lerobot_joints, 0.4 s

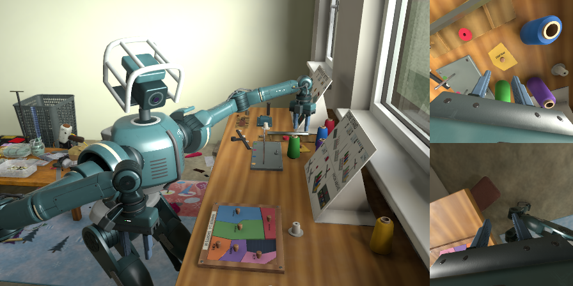R joints -25 94 48 129 -72 105 -64, 300 -351 103, 0 1 -100, -95 -31 0, 46. L joints 142 81 -128 55 -92 106 -130, 342 688 114, -1 -1 -100, 98 -20 0, 46. Torso joints 252. Base. Camera 855 -855 676, -50 78 -37, 85 53 -2
{"right_j1.pos": -25.2, "right_j2.pos": 94.0, "right_j3.pos": 47.7, "right_j4.pos": 128.8, "right_j5.pos": -72.4, "right_j6.pos": 104.6, "right_j7.pos": -64.4, "right_grip.pos": 42, "left_j1.pos": 141.8, "left_j2.pos": 81.0, "left_j3.pos": -127.5, "left_j4.pos": 55.0, "left_j5.pos": -91.7, "left_j6.pos": 106.1, "left_j7.pos": -130.4, "left_grip.pos": 42, "t1.pos": 252.4, "forward.pos": 0.0, "left.pos": 0.0, "turn_left.pos": 0.0}

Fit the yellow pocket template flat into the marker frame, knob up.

{"right_j1.pos": -25.2, "right_j2.pos": 94.0, "right_j3.pos": 47.7, "right_j4.pos": 128.8, "right_j5.pos": -72.4, "right_j6.pos": 104.6, "right_j7.pos": -64.5, "right_grip.pos": 42, "left_j1.pos": 136.1, "left_j2.pos": 81.8, "left_j3.pos": -128.3, "left_j4.pos": 52.9, "left_j5.pos": -89.7, "left_j6.pos": 99.7, "left_j7.pos": -131.2, "left_grip.pos": 42, "t1.pos": 252.4, "forward.pos": 0.0, "left.pos": 0.0, "turn_left.pos": 0.0}
